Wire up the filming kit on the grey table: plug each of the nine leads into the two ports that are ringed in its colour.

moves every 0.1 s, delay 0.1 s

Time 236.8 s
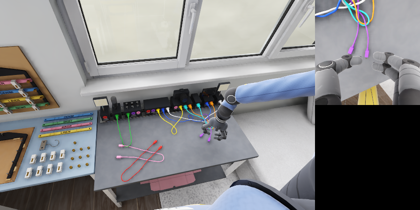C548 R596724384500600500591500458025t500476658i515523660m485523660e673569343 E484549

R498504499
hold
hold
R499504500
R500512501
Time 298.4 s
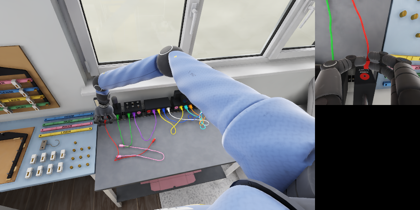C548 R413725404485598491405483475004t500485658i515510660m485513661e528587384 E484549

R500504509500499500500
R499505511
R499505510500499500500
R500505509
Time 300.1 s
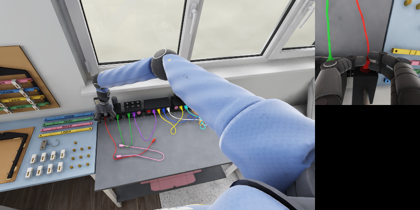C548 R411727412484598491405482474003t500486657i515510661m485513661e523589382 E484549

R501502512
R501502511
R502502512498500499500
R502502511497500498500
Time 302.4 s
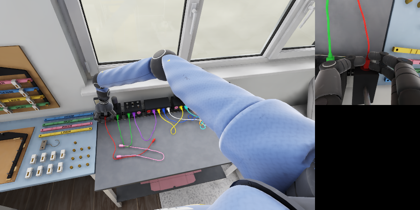C548 R411728412485598491405483474009t500483657i515513659m485515660e522589381 E484549

R504501498t500496501i500505501m500508501
R505495491t500499500i500501500m500507501
R507488482t500501500
R509483472499498499500m500499500e473488492
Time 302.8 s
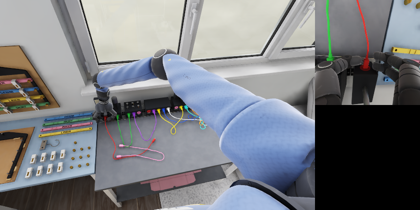C548 R411726411484598491405483474027t500475659i515523660m485525660e524588382 E484549

R513480465500495499500t500501500m500497500
R521481462500489498500
R533486462501485498500m500498500
R543492465501482498500e486484499
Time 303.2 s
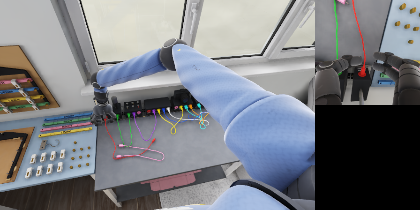C548 R415717398486599491407484467025t500476659i515523660m485524660e533580386 E484549

R550498470501481497500e486485499
R552501473501481497500e486487499
R553503473501482497500e487490499
R553502474501482498500e487488499
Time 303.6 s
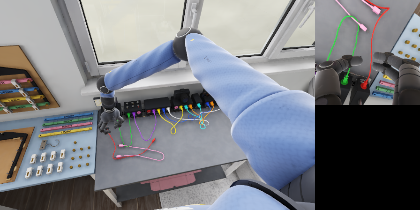C548 R433714384492599491418488444024t500476659i515523660m485523660e545572391 E484549

R553504474501482498500
R553506474501481498500
R552507473502481498500
R552509474502482498500e490503499
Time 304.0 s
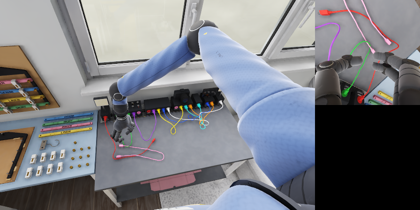C548 R455715373496600493435492424024t500476659i515523660m485523660e557567393 E484549

R553511473502482499500e495514498
R552513473502482499500
R550512474502482499500
R548512475502483499500e494517498
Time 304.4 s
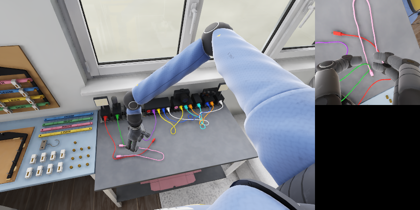C548 R473718363499600496454495411024t500476659i515523660m485523660e571570393 E484549

R544511477502484500500e496520497
R540511480501487500500e492517498
R530508485501490500500e488519498
R518506491500494500500e479517499
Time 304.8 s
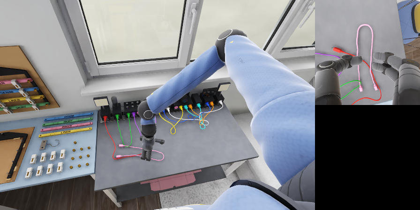C548 R493723352500600500479500402024t500476659i515523660m485523660e585576391 E484549

Re466509502
hold
R500503500500500500500
hold
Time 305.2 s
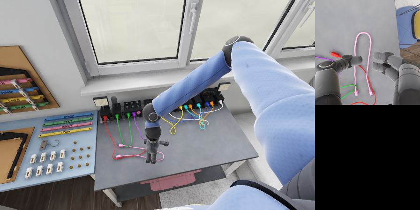C548 R497723350500600500484500401024t500476659i515523660m485523660e591580389 E484549

R502502500
R502503500t500504500i500495500m500496500
R501514498500501500500m500495500
R501526495500503500500t500504500
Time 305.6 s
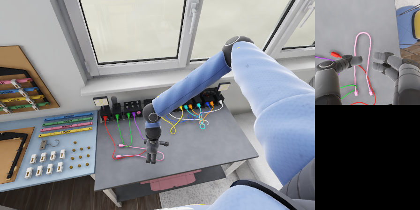C548 R497724349500600500484500401023t500477659i515522660m485522660e592580389 E484549

R501533494500503500500t500504498i500496498m500497499
R501532497500503500500t500501500i500499500m500499500e451522500
R501526498t500502498i500496498m500497498e454517501
R501519500t500498500i500500501m500500501e457511502
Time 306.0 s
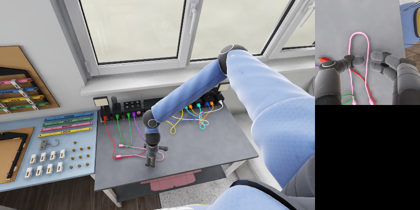C548 R497735347501600500480500402013t500482658i515517659m485518660e589589388 E484549

R502511500t500499501m500500501
Ri500502501
Rm500501501
Ri500502501
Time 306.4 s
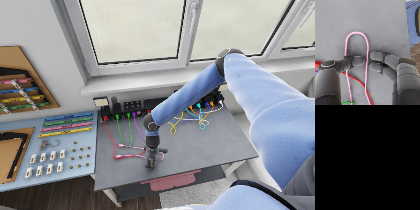C548 R497739348500600500479500402013t500481658i515516659m485517659e588592387 E484549

Rt500504501i500497501m500497501
Rt500505501i500496501m500496501
Ri500495500
Rt500504500i500495500m500495500
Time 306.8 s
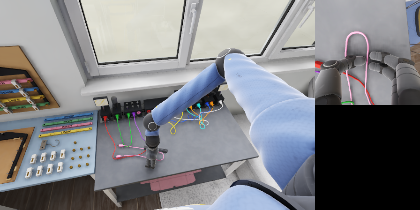C548 R497739348500600500479500402007t500485659i515514660m485514660e588591387 E484549

Rt500504500i500495500m500495500
Ri500495500
Rt500503500m500496500
Rt500503501i500496501m500496501
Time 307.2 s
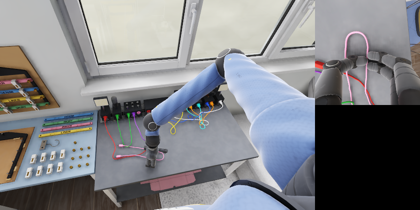C548 R497739348500600500479501402000t500489658i515508660m485509659e588591387 E484549

Rt500504500i500495500
Rt500504500m500495500
Rt500501499i500498499m500499499
Rt500505497i500496498m500496498
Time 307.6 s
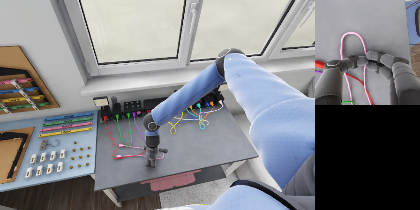C548 R497739348500600500479501402000t500490659i515506661m485506660e588591387 E484549

Rt500508495i500493496m500494496
R502504500t500509495m500493497
Ri500493496m500493497
hold
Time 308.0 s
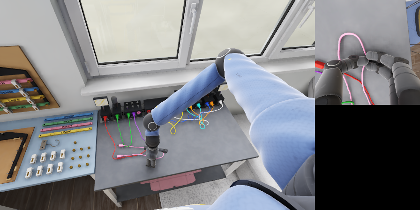C548 R497739348500600500479501402000t500491658i515505660m485505660e588591387 E484549

hold
R506495500499499500500
R512485500
R519477500500498501500
R525476499500498501500
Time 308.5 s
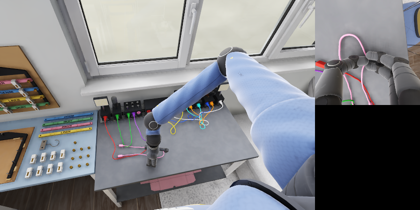C548 R499736347501600500480500402000t500491659i515505660m485505660e590589387 E484549

R530479500500497500500
R533486499e499498501
R536492500499498500500i500493496e503503498
R538497499499498500500
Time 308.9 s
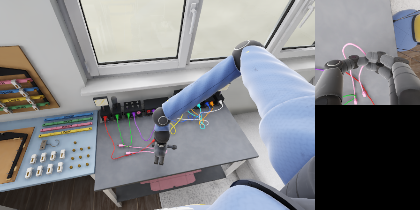C548 R508727347500600501483501401000t500491659i515505660m485505660e605584385 E484549

R537499500499497500500
R537501499499497500500
R537502499
R537502499499498500500e504506497
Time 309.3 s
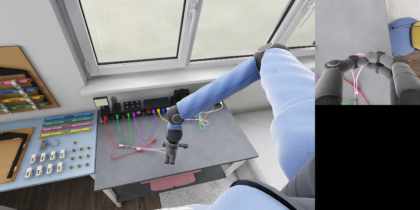C548 R525725347500600500487500401000t500492659i515504660m485505660e622582379 E484549

R537502500499498500500e506507496
R538503501500498500500e502501499
R537504503500498500500e496496503
R537505504500498500500e497493504
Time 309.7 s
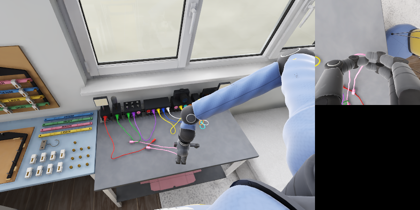C548 R540724347500600500489500401000t500492659i515504660m485505660e640582370 E484549

R537505505499498500500e500497501
R535505505499498501500e506503495
R536506505499498501500e506504494
R536506505500498500500
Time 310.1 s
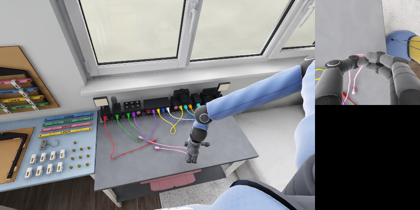C548 R555725349500600500493500400000t500492659i515504660m485505660e655581359 E484549

R530505506500498500500
R524505505500498500500
R514504502
hold
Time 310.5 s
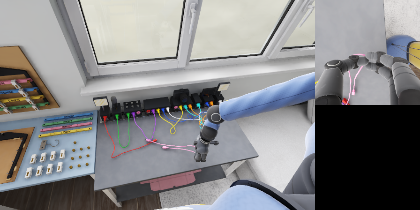C548 R567726352500600501496501400000t500492659i515504660m485505660e665579350 E484549

hold
R500503499
hold
R502502499
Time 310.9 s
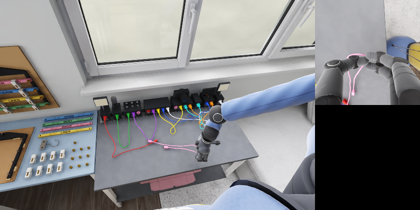C548 R569727352501600501496501400000t500492659i515504660m485505660e666578349 E484549

R510500500499498500500
R519497502499495501500
R527495503499492501500
R530494504499491501500e499486504
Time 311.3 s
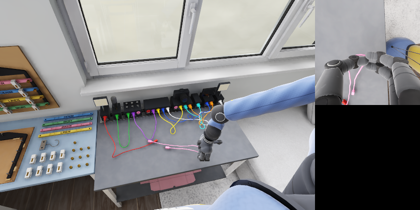C548 R573725353500600501500501400000t500492659i515504660m485505660e670577346 E484549

R531496506499491500500e500487504
R531498508499491500500e499490503
R531502509499491500500e499494502
R531505511500491500500e499497501
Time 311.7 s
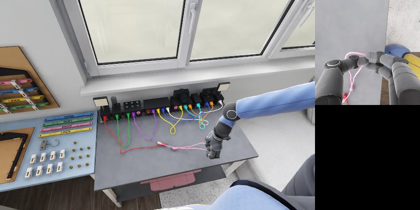C548 R586723356500600500513500401000t500492659i515504660m485505660e678571337 E484549

R530509513500491500500e500501500
R528512514500491500500e497503503
R525515516499491500500
R524519516499491500500
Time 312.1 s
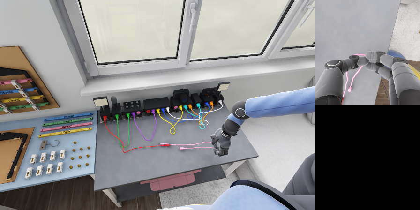C548 R598725361500600501526500404000t500492659i515504660m485505660e683571330 E484549

R519523514500491500500
R515527510500492500500
R508525506500493500500
R504521503500495500500
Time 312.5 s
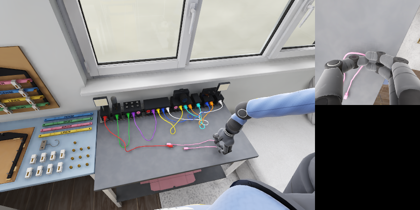C548 R607733367500600500539500408000t500492659i515504660m485505660e681573331 E484549

R501513500
R501507499500499500500
hold
hold
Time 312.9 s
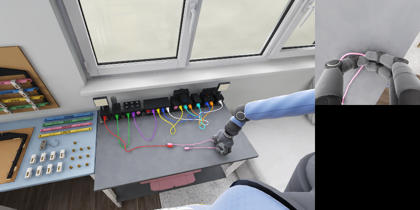C548 R608738368501600500544500410000t500492659i515504660m485505660e680576333 E484549

hold
hold
R499504500
R498504500
R498504499
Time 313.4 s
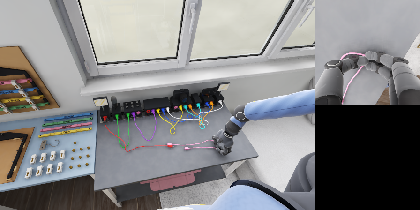C548 R607738368501600500544500410000t500492659i515504660m485505660e680576333 E484549

hold
hold
R501503500
R508501505499498501500
R517500510499495501500
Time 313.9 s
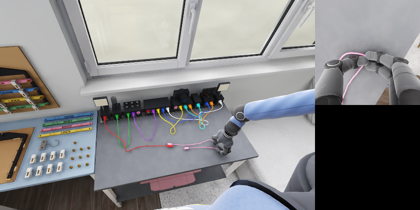C548 R607738368501600500544500410000t500492659i515504660m485505660e679576333 E484549

R523500514500493500500
R526501515500492500500e500488503
R526503516500492500500
R525505515499493500500
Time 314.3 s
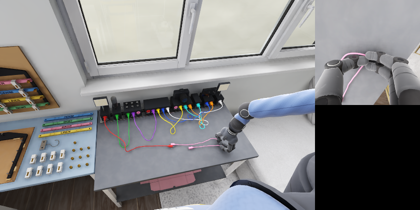C548 R616737373500600501552500415000t500492659i515504660m485505660e681574331 E484549

R522506513499494500500
R518506510500495500500
R510506506500497500500
hold
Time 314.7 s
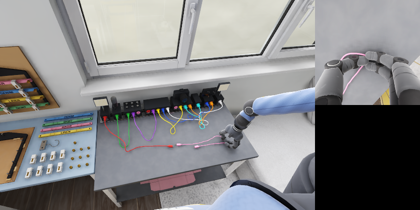C548 R625738379500600500560500420000t500492659i515504660m485505660e682573331 E484549

R500503500
hold
hold
hold
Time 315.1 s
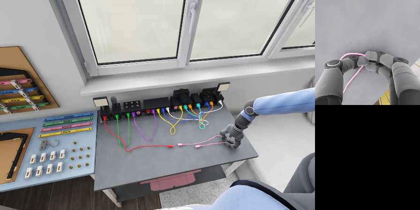C548 R626738379500600500561500421000t500492659i515504660m485505660e682573331 E484549

R500503500t500506495i500496497m500496497
Rt500498498i500505499m500504499
Rt500488500i500515500m500514500
Rt500484501i500518501m500517501
Ri500517502m500515501
Ri500512501m500511500
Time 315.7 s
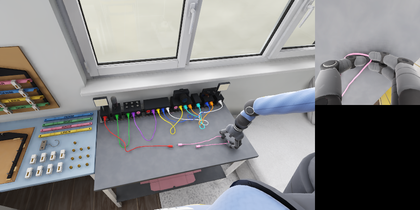C548 R626738379500600500561500421012t500482658i515515659m485516660e682573331 E484549

Ri500508500
hold
Ri500502500
Ri500499500m500499500
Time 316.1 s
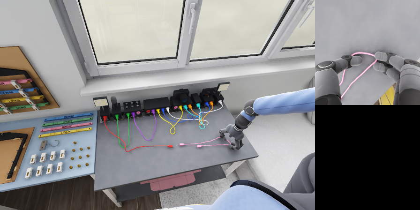C548 R626738379500600500561500421029t500475659i515527660m485527660e682573331 E484549

R500502500
Rt500501500i500497501m500497501
R499494500i500497501m500497501
R499482499i500497500m500497500
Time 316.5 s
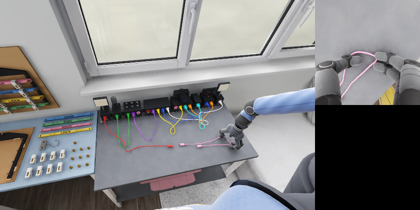C548 R626738380501600500561500421028t500476659i515526660m485526660e682573331 E484549

R494468499500502501500i500497500m500497500
R485459497499504501500
R471462497499507500500i500498500
R456474497499509500500e488492520
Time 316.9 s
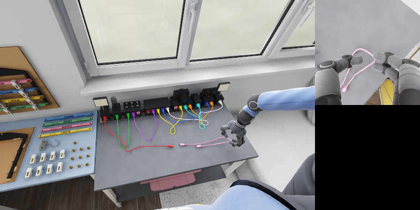C548 R624728379500600501560501420024t500476659i515523661m485523660e686568325 E484549

R445487496499509500500i500499499e478497535
R441494496499509500500e470502544
R440498495499510500500i500501500e465504549
R441501495499510500500i500501500m500501500
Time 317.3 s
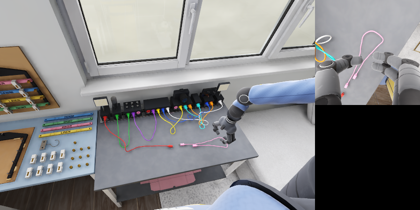C548 R603716378501600501549500413023t500476659i515522660m485522660e682567332 E484549

R441504495499509501500
R442508494499509501500
R441511494500509501500e441514558
R442514495500509500500
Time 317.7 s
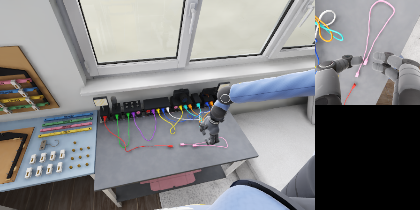C548 R579716376500600500536500407024t500476659i515523660m485523660e671571346 E484549

R443515496500509500500
R445515495499509501500
R452514495499508501500
R461511496500506501500e437513541
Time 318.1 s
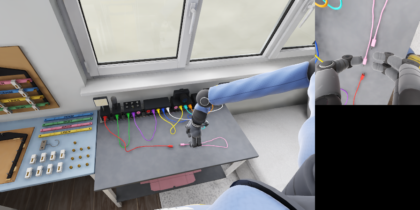C548 R555722374501600500524500403024t500476659i515523660m485523661e655579360 E484549

R473509497500504500500
R488505498
R498503499
hold
